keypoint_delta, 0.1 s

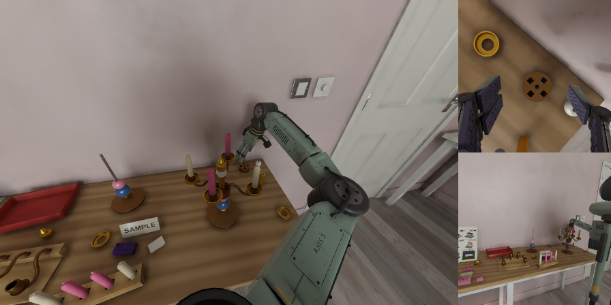R 77 452 603, -25 95 19, 61 0 79, 84. Base. Camera 561, 0 59 80, 100 0 0

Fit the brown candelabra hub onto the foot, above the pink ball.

R506531504501500499499500501 B500500500
